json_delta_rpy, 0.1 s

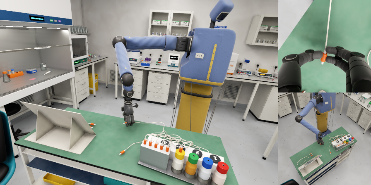R 670 -472 43, -1 1 -100, 67 74 1, 6, tips 0 -16 158, 15 12 160, -15 13 159. Base. Camera 1560 -61 718, -86 -32 -38, -37 93 6

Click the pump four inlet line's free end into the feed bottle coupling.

{"arm": {"position": {"x": 0.3, "y": 1.0, "z": 7.1}, "rotation": {"roll": 0.2, "pitch": -0.6, "yaw": 0.0}, "grip": 0.00}}
